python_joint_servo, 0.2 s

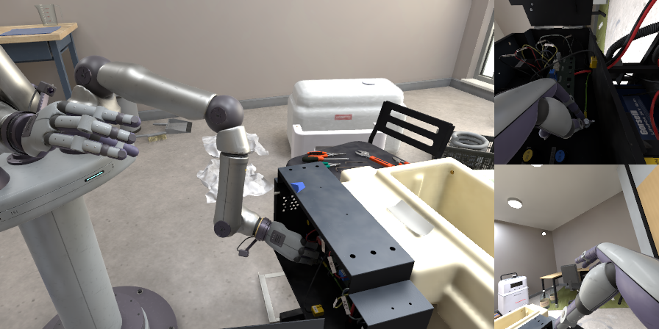R joints -35 37 146 20 -91 26, 492 -20 1009, 69 61 -38, 68 -39 61, 106, tips 16 -12 136, 28 115 137, 5 116 138, -18 116 134. L joints 20 89 87 -1 -78 -75, 620 386 533, 53 66 -52, -84 44 -30, 0, tips 17 -44 136, 23 -56 138, 5 -33 81, -11 -28 70. Camera 903 -266 1216, -54 68 -49, 79 61 -3
right.servo_j([-0.605, 0.651, 2.542, 0.341, -1.596, 0.448])
right.gripper.move(0.106)
right.move_thumb(0.016, -0.012, 0.136)
right.move_index(0.028, 0.115, 0.137)
right.move_middle(0.005, 0.116, 0.138)
right.move_ring(-0.018, 0.116, 0.134)
left.servo_j([0.353, 1.545, 1.519, -0.014, -1.363, -1.301])
left.gripper.move(0.000)
left.move_thumb(0.017, -0.044, 0.136)
left.move_index(0.023, -0.056, 0.138)
left.move_middle(0.005, -0.033, 0.081)
left.move_ring(-0.011, -0.028, 0.070)

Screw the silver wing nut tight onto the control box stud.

left.servo_j([0.332, 1.530, 1.515, 0.035, -1.308, -1.363])
left.move_thumb(0.021, -0.060, 0.131)
left.move_index(0.022, -0.042, 0.131)
left.move_middle(0.005, -0.032, 0.078)
left.move_ring(-0.011, -0.028, 0.071)
